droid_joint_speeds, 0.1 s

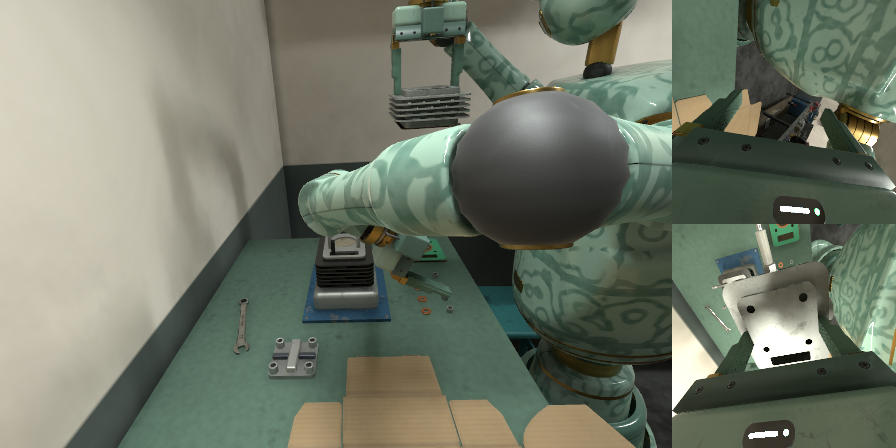R joints 144 11 -85 86 -94 131 -64, 354 -1 437, -1 -1 -100, -99 -16 1, 88. L joints 119 47 -121 108 -67 121 -69, 300 199 208, -87 -19 -46, -45 -9 89, 110. Torso joints 280. Base. Camera 380 678 458, 20 -90 -38, -98 -19 -6

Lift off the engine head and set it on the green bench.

[0.14, -0.04, -0.02, -0.16, 0.02, 0.14, -0.16, 0.30, -0.31, -0.25, 0.06, -0.11, 0.74, 0.59, -0.11, 0.00, -0.015, 0.000, 0.000, 0.00]
